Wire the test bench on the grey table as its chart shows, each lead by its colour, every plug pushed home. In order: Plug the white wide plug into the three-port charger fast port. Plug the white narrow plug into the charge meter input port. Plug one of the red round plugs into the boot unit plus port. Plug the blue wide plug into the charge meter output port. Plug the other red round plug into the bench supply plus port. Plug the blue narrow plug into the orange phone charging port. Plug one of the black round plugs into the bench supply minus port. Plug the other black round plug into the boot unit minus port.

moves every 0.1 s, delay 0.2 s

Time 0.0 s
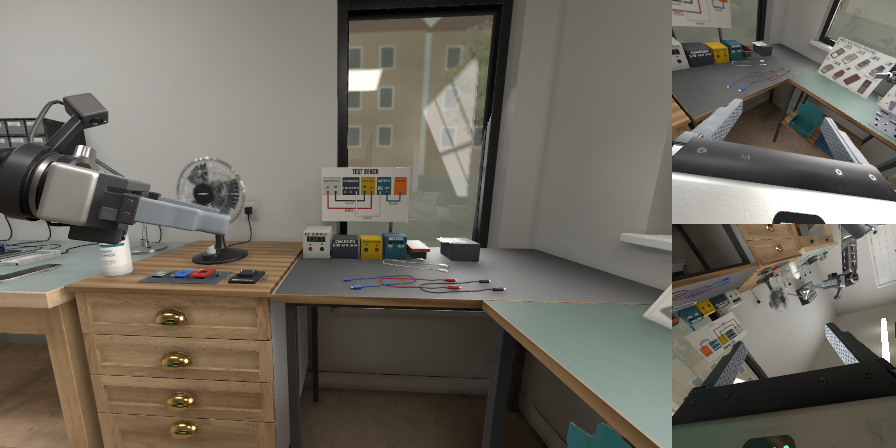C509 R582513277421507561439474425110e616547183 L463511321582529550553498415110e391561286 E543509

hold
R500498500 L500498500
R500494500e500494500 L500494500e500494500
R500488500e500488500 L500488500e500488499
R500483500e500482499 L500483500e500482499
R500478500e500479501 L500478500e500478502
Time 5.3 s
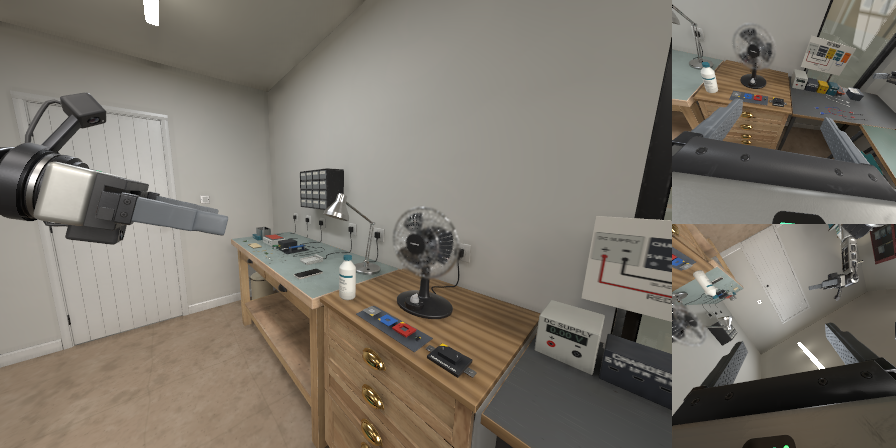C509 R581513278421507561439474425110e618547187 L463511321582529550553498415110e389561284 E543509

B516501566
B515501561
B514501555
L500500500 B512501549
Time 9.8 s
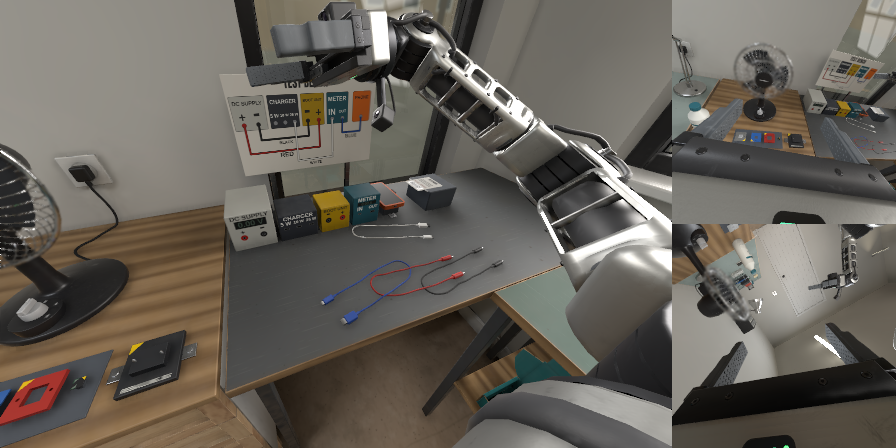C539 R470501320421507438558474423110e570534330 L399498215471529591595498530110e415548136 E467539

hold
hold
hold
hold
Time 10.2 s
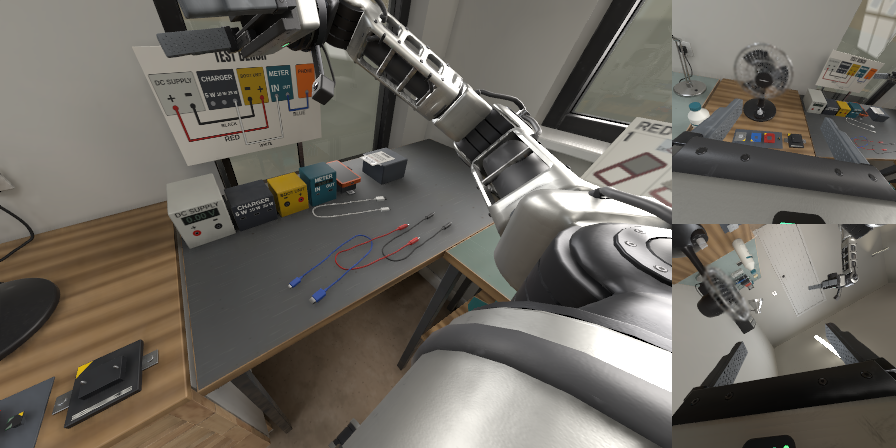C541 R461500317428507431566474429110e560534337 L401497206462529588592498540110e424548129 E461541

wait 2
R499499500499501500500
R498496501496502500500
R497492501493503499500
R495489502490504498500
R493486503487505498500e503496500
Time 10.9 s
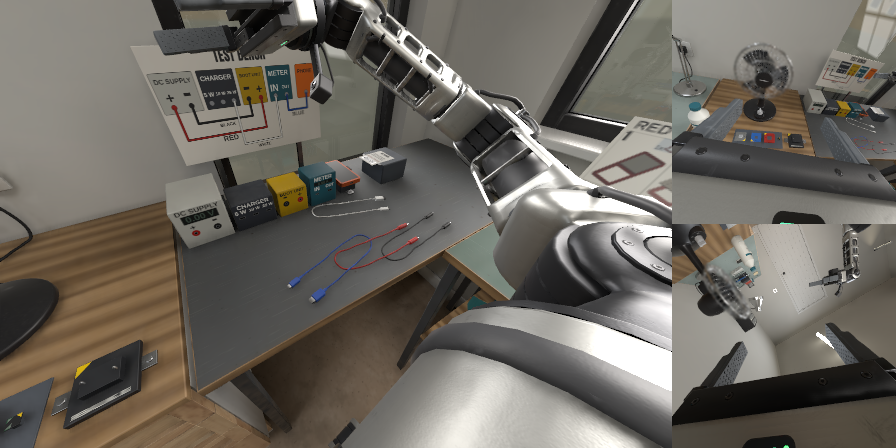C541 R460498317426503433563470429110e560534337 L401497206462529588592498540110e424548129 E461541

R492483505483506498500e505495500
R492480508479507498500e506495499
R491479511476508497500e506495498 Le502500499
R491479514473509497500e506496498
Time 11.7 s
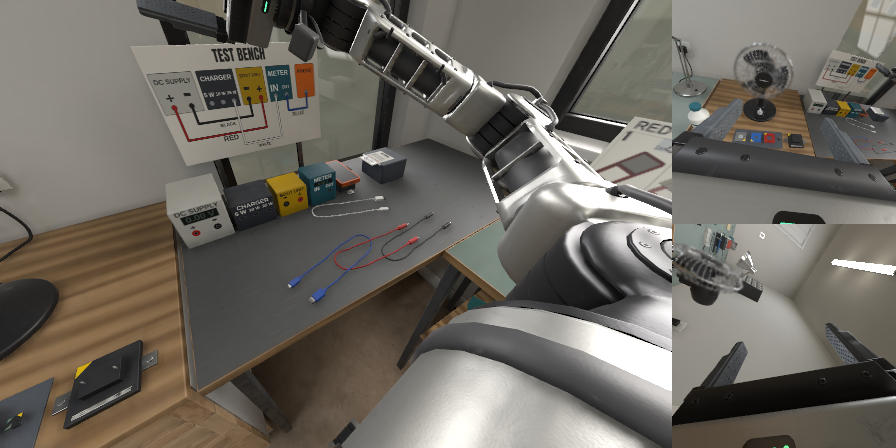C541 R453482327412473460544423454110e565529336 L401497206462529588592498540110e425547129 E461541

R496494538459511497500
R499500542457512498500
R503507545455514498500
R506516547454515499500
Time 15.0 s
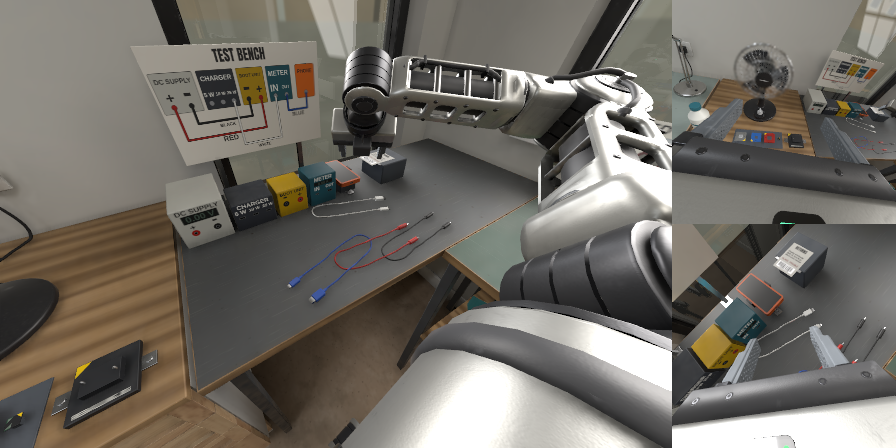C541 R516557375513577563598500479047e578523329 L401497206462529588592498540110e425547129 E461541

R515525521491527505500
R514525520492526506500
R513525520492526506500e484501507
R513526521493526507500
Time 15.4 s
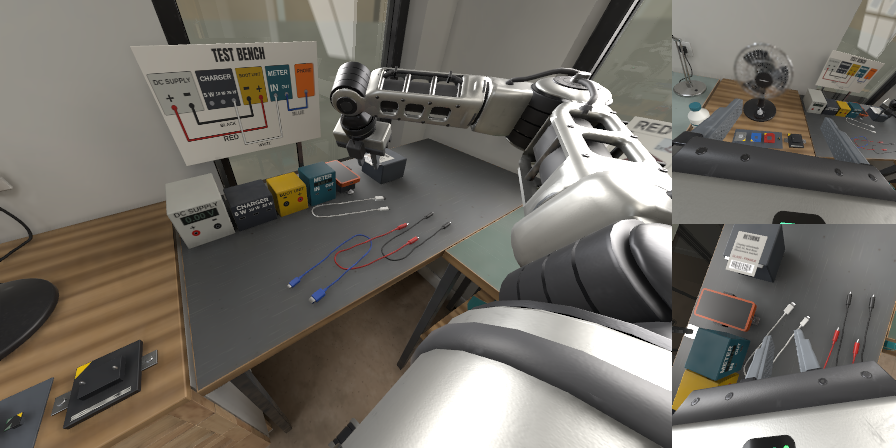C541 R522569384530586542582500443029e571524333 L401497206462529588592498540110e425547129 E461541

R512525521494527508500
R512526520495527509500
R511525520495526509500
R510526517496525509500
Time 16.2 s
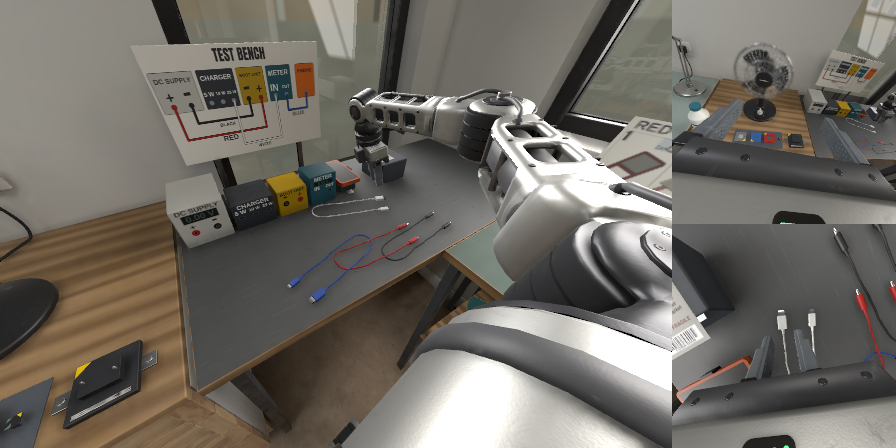C541 R532591399524597504519499402029e559532337 L401497206462529588592498540110e425547129 E461541

R502508500
R500503500
R500501500500500500500
hold
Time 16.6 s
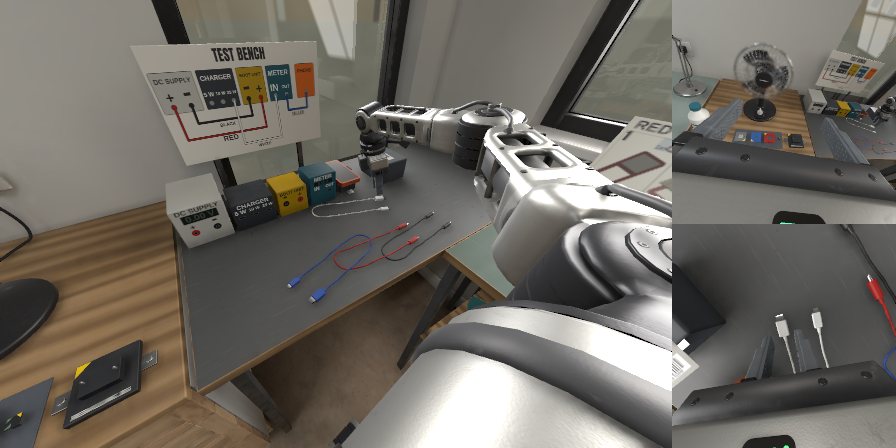C541 R533597399521598502512500401029e559534337 L401497206462529588592498540110e425547129 E461541

hold
hold
R500501500500499500500
R501504500
R503509501500498500500
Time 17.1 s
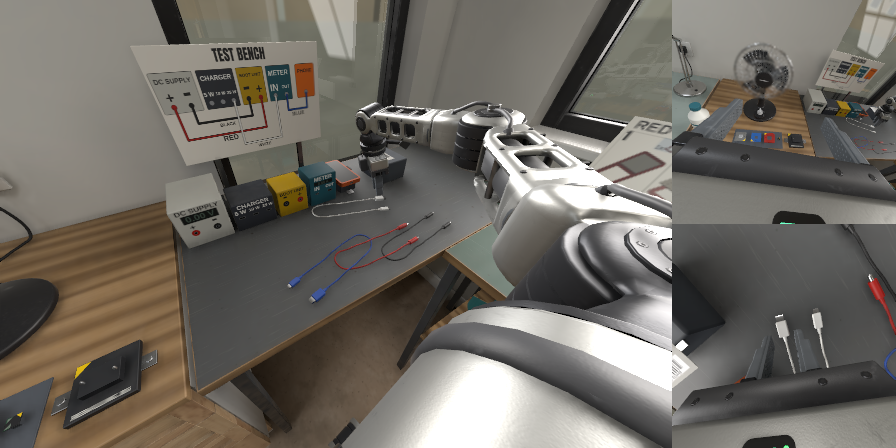C541 R533597399521598502512499401029e559534337 L401497206462529588592498540110e425547129 E461541

R504514501500498500500
R504516501501498500500
R504515501e501501500
R503511500e500500500
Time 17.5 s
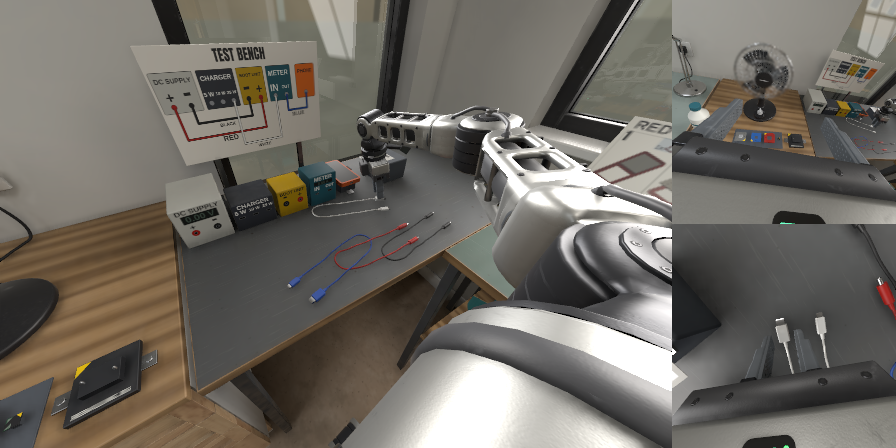C541 R534602400521598503515500401029e559536337 L401497206462529588592498540110e425547129 E461541

R501506501
R500503500
hold
R500502500500500500471
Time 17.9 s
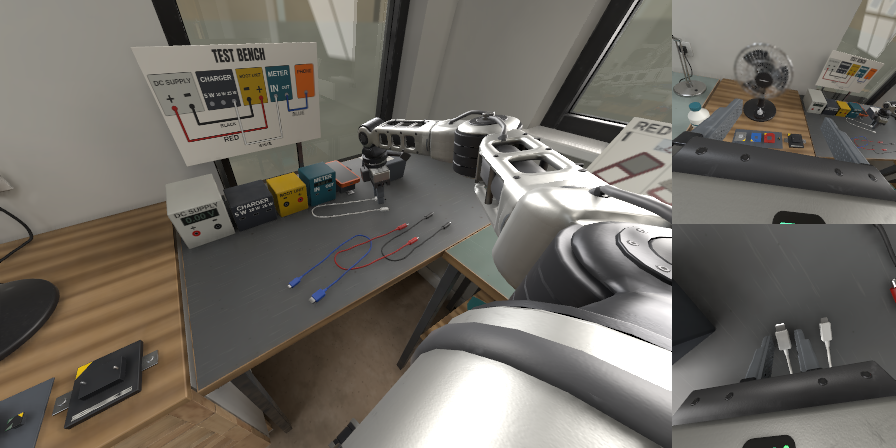C541 R535606400521598504515500401029e559536337 L401498206462529588592498540110e425548129 E461541

hold
hold
hold
hold
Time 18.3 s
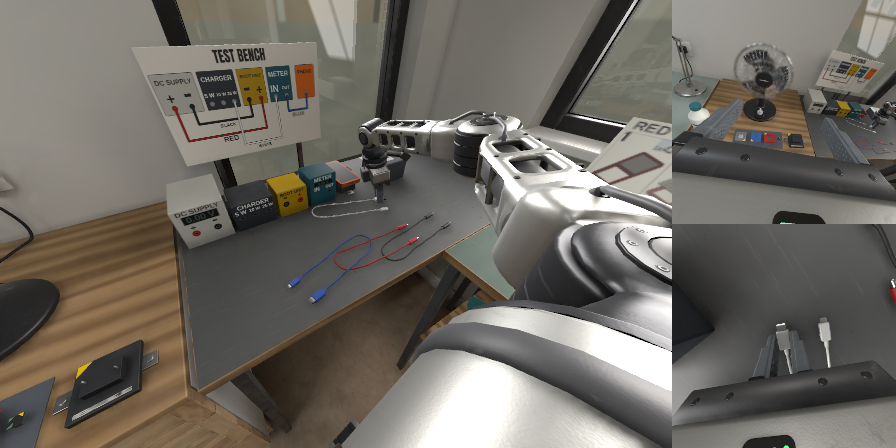C541 R535606400521598503515500401016e559536338 L401498206462529588592498540110e425548129 E461541

R500502501500500500500
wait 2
R500496501
R499488501
R497475500
R495466499
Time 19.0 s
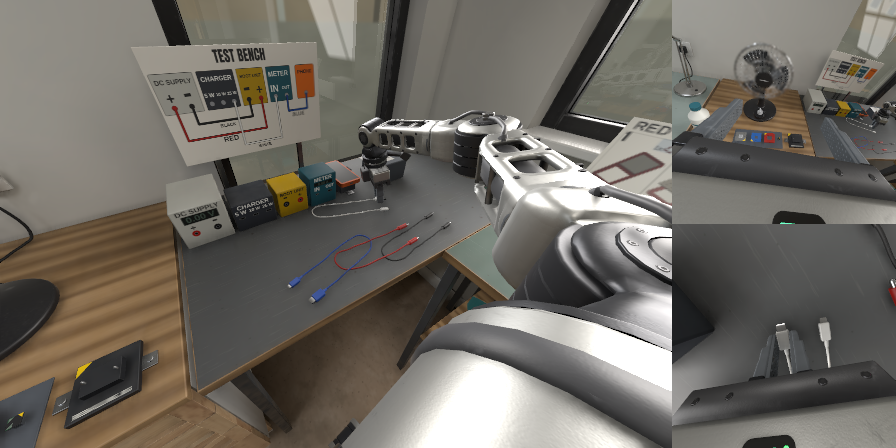C541 R535604400521598503515500401016e559536337 L401498206462529588592498540110e425548129 E461541

R491462497500496500500
R485464493500490500500
R475468488499483500500
R466473483499476500500
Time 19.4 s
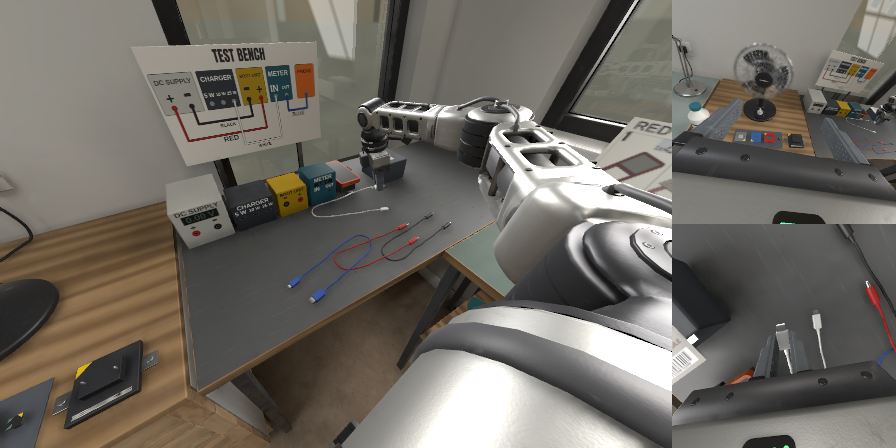C541 R532590399520598505520500402016e561530337 L401498206462529588592498540110e425548129 E461541

R461485480499472500500e497490500
R460498478499472501500
R460505478499472501500
R460507478499471501500
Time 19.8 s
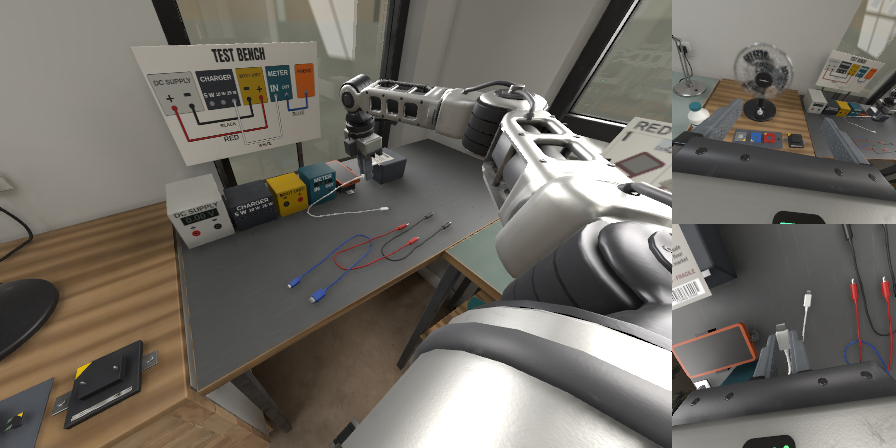C541 R517581392518598511553500415016e560526337 L401497206462529588592498540110e425547129 E461541

R460508478500471501500
R461508478500471500500
R461507478499472500500
R460507478499472501500e483498503
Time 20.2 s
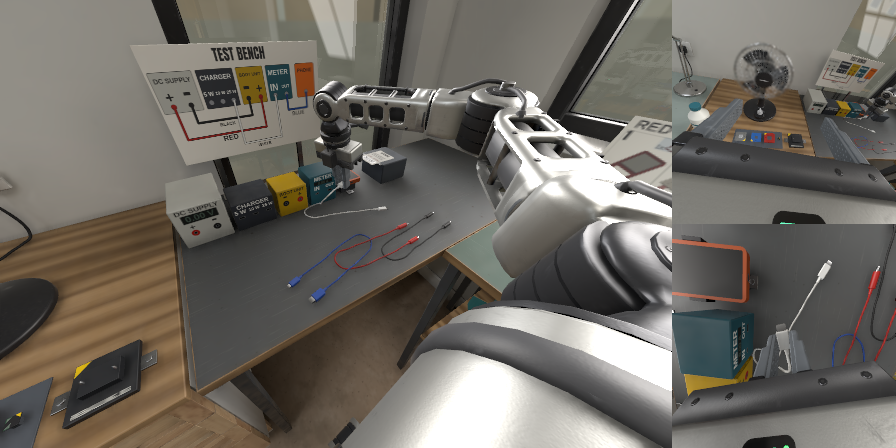C541 R500584382511598517583500445016e556527338 L401497206462529588592498540110e425547129 E461541

R460507478499471501500
R461507478499471500500
R460507477499472500500
R460507477500472500500
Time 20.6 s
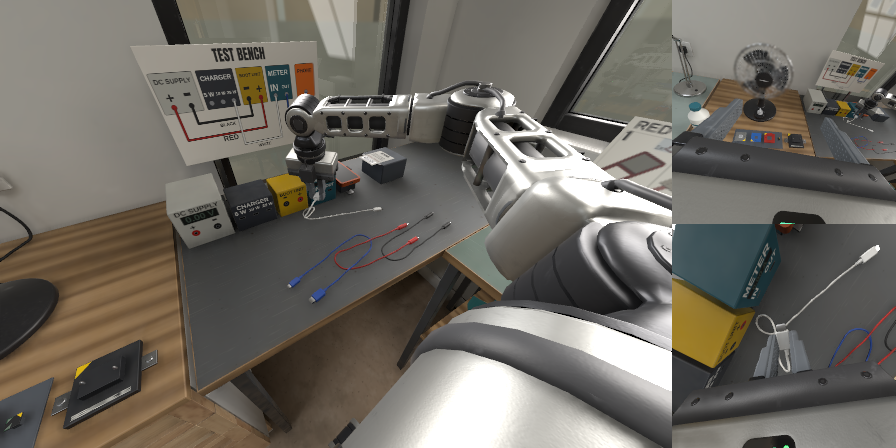C541 R483587372503598518599500485016e548528339 L401497206462529588592498540110e425548129 E461541

R462506478500471501500
R465506480499472501500
R473506485499475500500
R481505492499479500500e489500499
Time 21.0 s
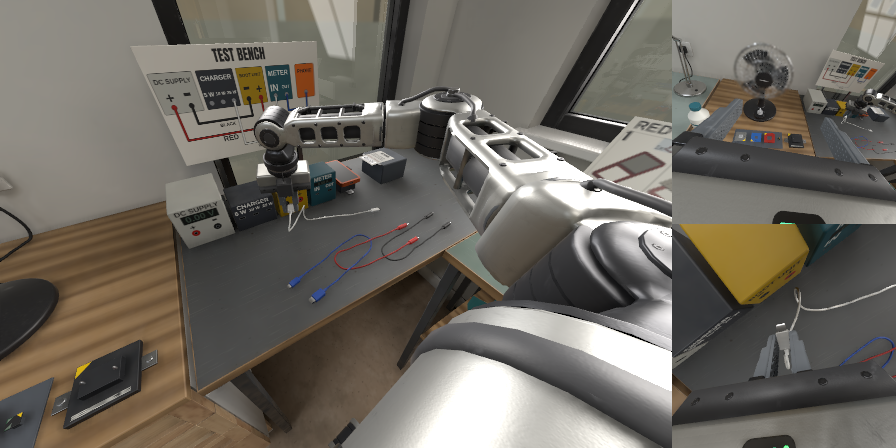C541 R466590363495598518596500527016e539530339 L401497206462529588592498540110e425547129 E461541

R488507502500486500500
R491510511500494500500
R492512513
R493509511
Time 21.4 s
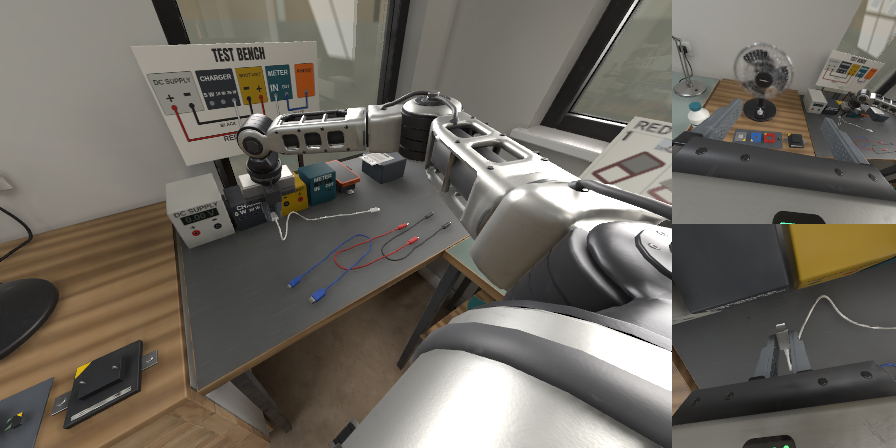C541 R459593361491598515586500552016e533531339 L401497206462529588592498540110e425547129 E461541

R496505506
R499502503
hold
hold
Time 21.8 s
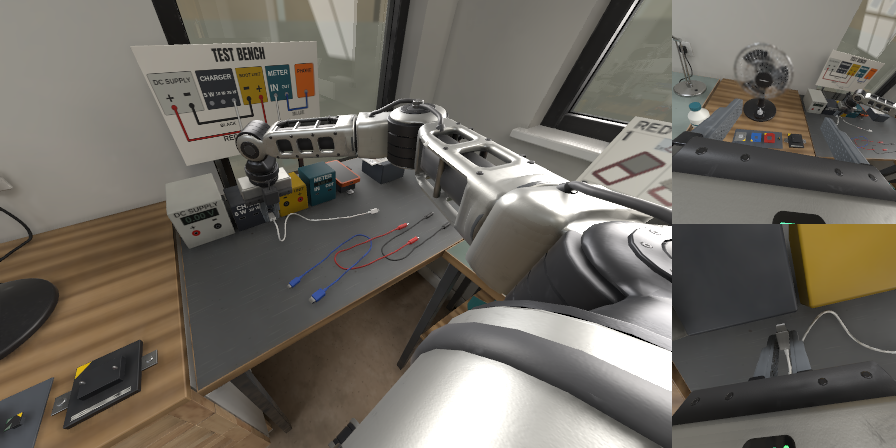C541 R456596365491599515586500552016e530533339 L401497206462529588592498540110e425547129 E461541

hold
hold
hold
hold
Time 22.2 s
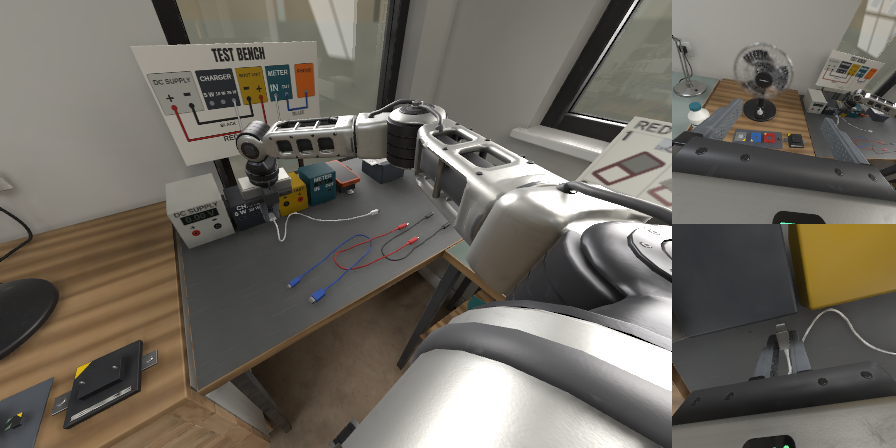C541 R456596365491599515586500552016e530533339 L401497206462529588592498540110e425547129 E461541

hold
hold
hold
hold
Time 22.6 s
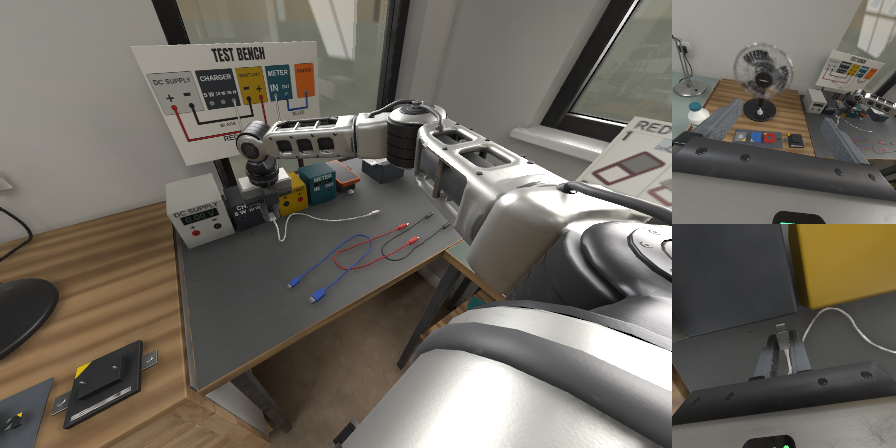C541 R456596365491599515586500552016e530533339 L401497206462529588592498540110e425547129 E461541

hold
hold
R500500501
R500500503501499500500
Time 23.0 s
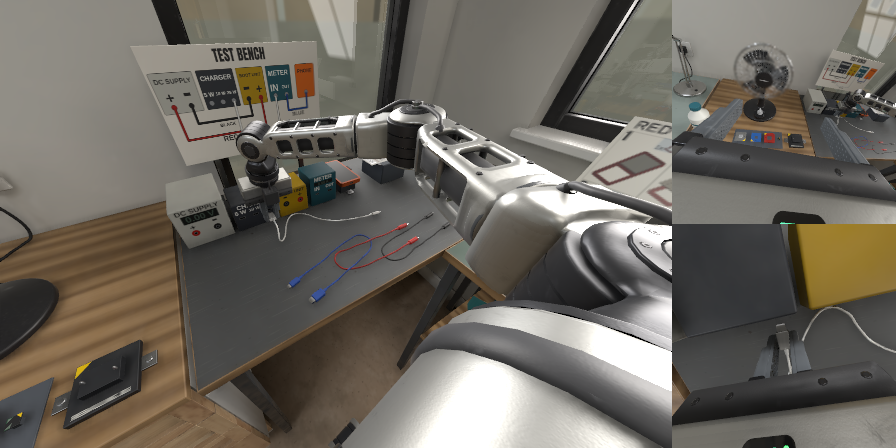C541 R456596365491599515586500552016e530533339 L401497206462529588592498540110e425547129 E461541

R499500504501499501500
R499500506
R499499506
R498500505
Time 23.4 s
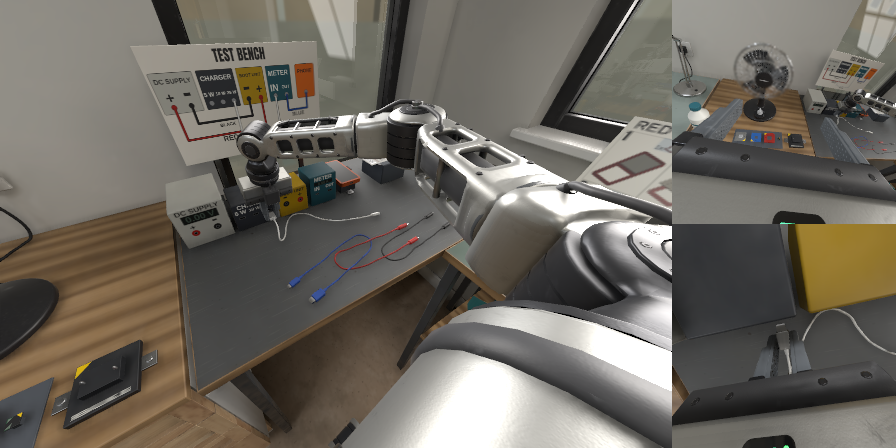C541 R456596366490598515585500552016e530533339 L401497206462529588592498540110e425547129 E461541

R496500505
R495500507
R495499509501500500500
R495499510
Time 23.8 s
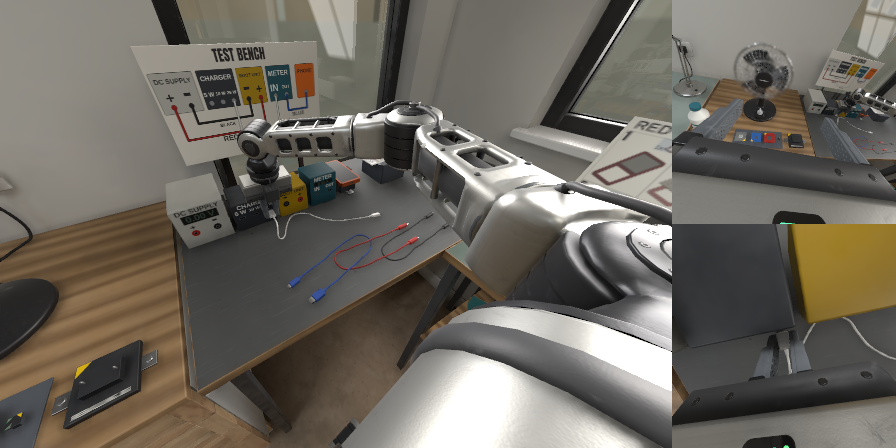C541 R455596369491598515585500552016e528533338 L401497206462529588592498540110e425547129 E461541

R495499509
R495499509
R497499505
R498499504
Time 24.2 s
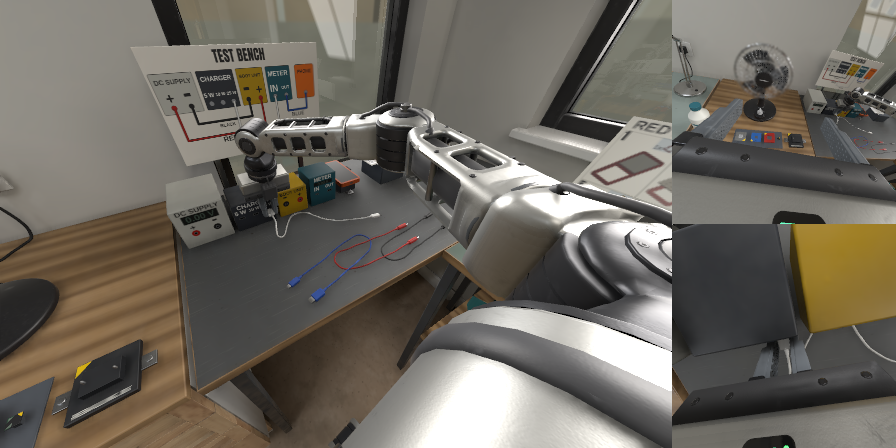C541 R454596370492599515585500552016e526534338 L401497206462529588592498540110e425547129 E461541

R500499501
R501499499
R501499498
hold
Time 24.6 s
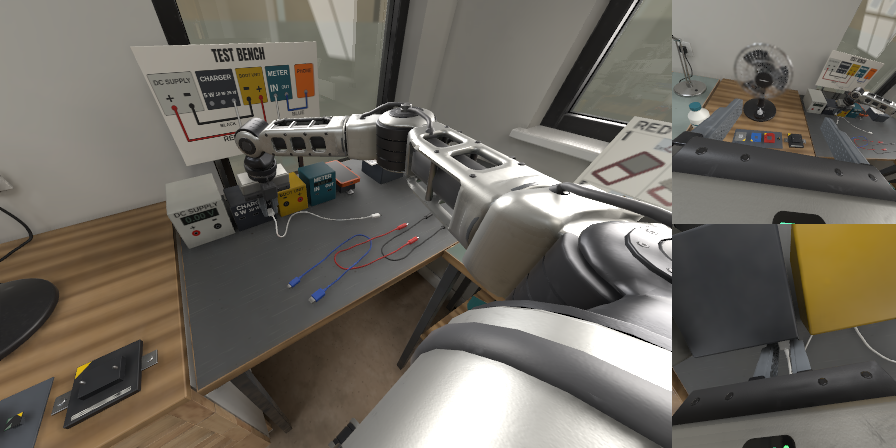C541 R454596370491598516585500553016e527534338 L401497206462529588592498540110e425547129 E461541

hold
R501499498500500500513
hold
hold
